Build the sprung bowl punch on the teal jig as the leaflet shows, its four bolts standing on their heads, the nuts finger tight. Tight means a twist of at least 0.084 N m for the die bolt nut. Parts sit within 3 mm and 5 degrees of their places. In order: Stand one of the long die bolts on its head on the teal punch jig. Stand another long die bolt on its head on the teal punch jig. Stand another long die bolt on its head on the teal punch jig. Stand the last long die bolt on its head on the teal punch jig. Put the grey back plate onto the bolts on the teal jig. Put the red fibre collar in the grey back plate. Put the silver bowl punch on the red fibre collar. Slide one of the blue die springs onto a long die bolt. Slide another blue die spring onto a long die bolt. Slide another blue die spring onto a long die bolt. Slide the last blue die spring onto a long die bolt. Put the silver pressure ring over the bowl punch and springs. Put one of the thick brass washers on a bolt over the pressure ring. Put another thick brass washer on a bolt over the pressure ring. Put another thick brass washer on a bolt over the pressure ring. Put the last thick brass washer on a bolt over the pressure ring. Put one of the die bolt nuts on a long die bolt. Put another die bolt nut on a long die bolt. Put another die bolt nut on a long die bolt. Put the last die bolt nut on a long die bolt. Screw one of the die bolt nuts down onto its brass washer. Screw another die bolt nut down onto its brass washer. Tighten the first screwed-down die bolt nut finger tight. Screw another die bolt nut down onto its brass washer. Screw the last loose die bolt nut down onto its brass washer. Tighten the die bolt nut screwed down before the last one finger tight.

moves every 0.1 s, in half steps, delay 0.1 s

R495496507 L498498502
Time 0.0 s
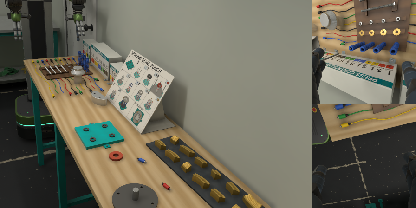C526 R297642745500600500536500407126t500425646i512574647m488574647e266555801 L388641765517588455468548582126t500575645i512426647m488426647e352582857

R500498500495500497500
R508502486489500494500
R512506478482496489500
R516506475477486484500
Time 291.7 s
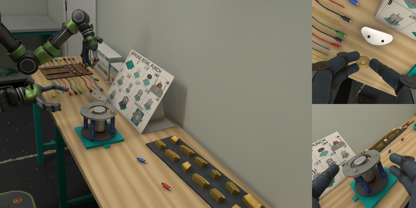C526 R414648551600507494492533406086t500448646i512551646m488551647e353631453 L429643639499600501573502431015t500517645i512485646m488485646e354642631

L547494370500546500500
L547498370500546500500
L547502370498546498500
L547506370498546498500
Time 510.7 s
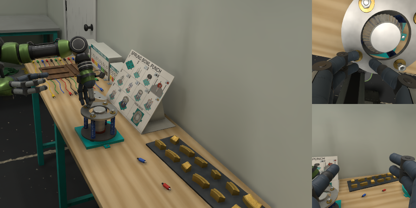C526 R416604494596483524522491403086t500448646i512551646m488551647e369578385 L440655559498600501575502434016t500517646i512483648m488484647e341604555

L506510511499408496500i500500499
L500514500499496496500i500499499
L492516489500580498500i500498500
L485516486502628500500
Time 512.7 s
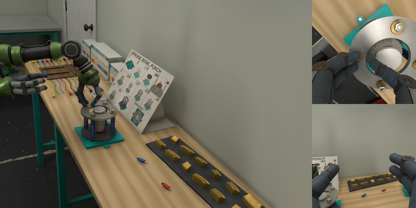C526 R416604494596483524522491403086t500448646i512551646m488551647e369578385 L441656560500600500596500471015t500517646i512485646m488484647e339604554

L485514486498644500500i500497502
L483514487498650500500
L480512489498652500500i500496503
L479506494496652503500i500496503
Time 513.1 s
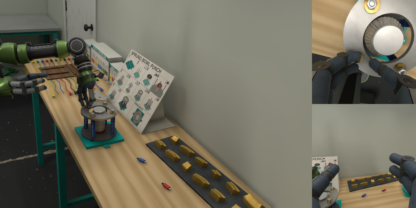C526 R415604494596483524522491403086t500448646i512551646m488551647e369578385 L438656559500600502546502411015t500517646i512485645m488484647e347602557

L481500495494624503500
L493496495494538503500i500497504
L504494497496446501500i500498503
L512496500498382500500i500499502
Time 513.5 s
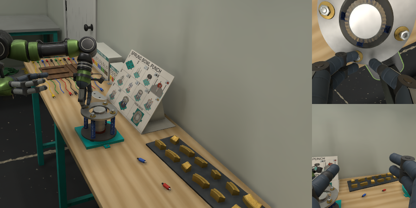C526 R416605494596483524522491403086t500448646i512551646m488551647e369578385 L437655558501600501495501400017t500517646i512482647m488484647e352600558

L513498504498360500500i500499501
L514498508498354498500
L512500512498354498500i500499500
L509504517500354498500
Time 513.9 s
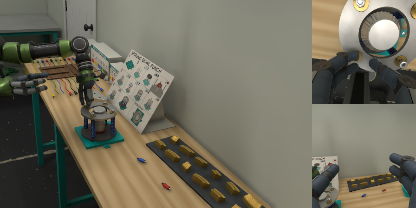C526 R416604494596483524522491403086t500448646i512551646m488551647e369578385 L439655559499600501568502427017t500517646i512483648m488484647e342604555

L507508517499368496500i500500499
L504506511501410496500
L501506506501454496500
hold
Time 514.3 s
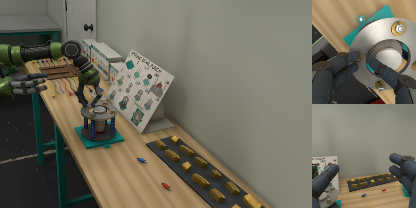C526 R416604494596483524522491403086t500448646i512551646m488551647e369578385 L441656561500600500599500488016t500517646i512484646m488484647e338605553

hold
hold
L496506501500508502500
L493510495500546502500
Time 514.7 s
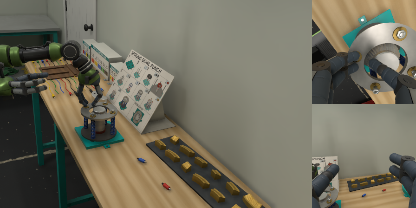C526 R416604494596483524522491403086t500448646i512551646m488551647e369578385 L441656561501600500600499491016t500517646i512484646m488484647e338605553

L490516490500592502500
L487516486500628502500
L485514484498644500500
L482512487498650500500i500497503
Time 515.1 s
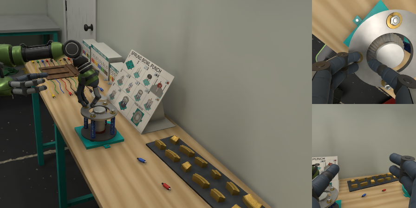C526 R415604494596483524522491403086t500448646i512551646m488551647e369578385 L440656560499600502583502444015t500517646i512485645m488484647e342604555

L480512487496652501500
L478508492496652503500i500496504
L479502494494642503500
L487498496494566503500
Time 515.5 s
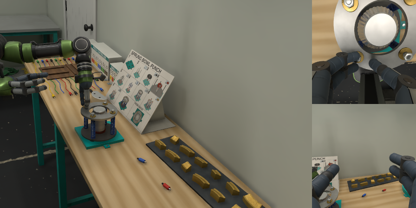C526 R416604494596483524522491403086t500448646i512551646m488551647e369578385 L437656558501600503511503401016t500517646i512484646m488484647e352600558

L501496496494472501500
L510496500496396501500
L513498504498364500500i500500501
L501498516498354500500
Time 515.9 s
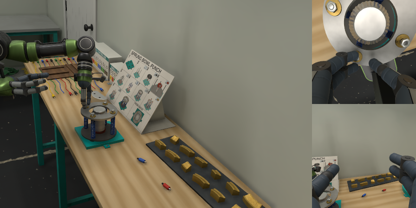C526 R416605494596483524522491403086t500448646i512551646m488551647e369578385 L438655558500600501525501403017t500517646i512483648m488484647e347602557

L488498526498358498500
L484498525497396496500
L488498514499442496500i500501499
L495498505i500501498
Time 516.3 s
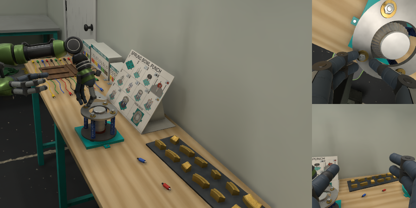C526 R416604494596483524522491403086t500448646i512551646m488551647e369578385 L437655562499600500584500446017t500517646i512482649m488484647e337605555

hold
hold
hold
L496488501
